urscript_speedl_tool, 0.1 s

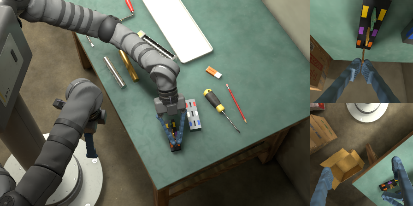R -198 1343 585, 0 100 0, 12 0 99, 124. L 54 1504 630, 15 76 -63, 98 -1 21, 2. Camera 1570, -1 89 46, 100 1 0

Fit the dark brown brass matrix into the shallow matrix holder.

speedl(in_tool([0.000, 0.000, 0.000, 0.00, 0.00, 0.00]), a=5) # right
rq_move(0) # right
speedl(in_tool([0.013, 0.002, 0.010, 0.01, 0.03, 0.05]), a=5) # left
rq_move(254) # left
